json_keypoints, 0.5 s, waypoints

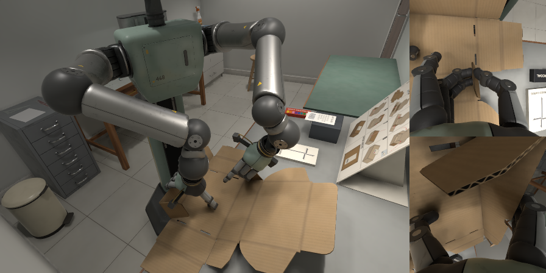R 465 -143 813, -43 5 -90, -81 -48 35, 126, tips 0 -78 126, 23 75 146, 0 74 147, -23 74 147. L 511 43 861, -54 -11 -84, -42 90 15, 0, tips 0 0 138, 23 -73 147, 0 -15 139, -23 -10 141. Base. Camera 938 -312 1388, -72 38 -58, 51 85 -9
{"right": {"points": [516.6, -149.3, 921.4, 524.3, -108.1, 787.3, 406.5, -177.6, 838.8], "thumb": [0.0, -78.3, 125.6], "index": [23.0, 74.9, 145.7], "middle": [0.0, 74.1, 146.7], "ring": [-23.0, 74.2, 146.9]}, "left": {"points": [575.8, 56.5, 960.9, 507.0, 52.0, 862.1, 515.4, 34.1, 859.1], "thumb": [0.0, -0.2, 137.8], "index": [23.0, -73.4, 146.9], "middle": [0.0, -14.9, 138.6], "ring": [-23.0, -9.9, 140.6]}, "base": [0.0, 0.0, 0.000]}

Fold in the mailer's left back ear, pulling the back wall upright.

{"right": {"points": [502.1, -163.7, 941.0, 521.5, -114.9, 810.7, 400.7, -188.5, 847.0], "thumb": [0.0, -78.3, 125.5], "index": [23.0, 73.9, 146.3], "middle": [0.0, 73.7, 147.5], "ring": [-23.0, 73.9, 147.3]}, "left": {"points": [575.3, 56.0, 961.1, 506.5, 51.7, 862.3, 514.9, 33.8, 859.3], "thumb": [0.0, -20.1, 120.9], "index": [23.0, -73.8, 146.8], "middle": [0.0, 0.6, 132.8], "ring": [-23.0, 0.7, 135.7]}, "base": [-0.1, 0.0, 0.000]}
